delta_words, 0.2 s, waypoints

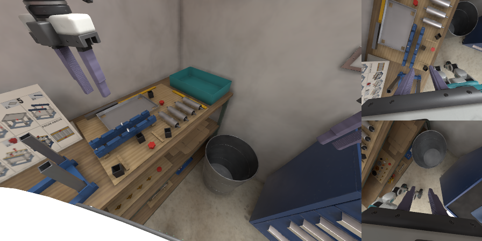R 460 305 214, -25 97 2, 95 25 -19, 45. L -245 185 309, 0 100 1, 96 0 -27, 50. Base. Head 15 45. Camera 526, 0 71 71, 100 0 0

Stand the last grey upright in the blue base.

R right 1 down 2 away 3 tipaway 0 L right 1 down 2 away 3 tipaway 0 B541500500 E500500
